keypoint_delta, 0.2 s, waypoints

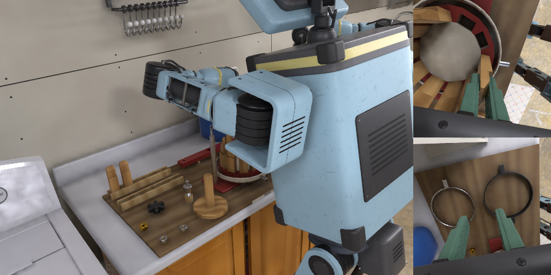R 355 420 1377, 0 100 -1, 63 -1 -77, 38. L 121 531 1059, 1 100 1, 62 0 -79, 10. Base. Camera 679, -3 42 91, 100 8 0

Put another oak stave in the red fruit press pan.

R500500500 L500506500494500508506500492 B500500500
